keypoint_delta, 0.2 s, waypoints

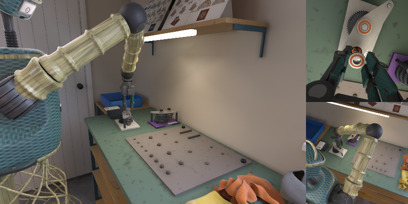R -168 351 1202, -1 100 1, 91 1 40, 32. Base. Camera 499, 0 26 97, 100 0 0

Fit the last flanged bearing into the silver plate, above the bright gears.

R497510503528501513469500487 B500500500
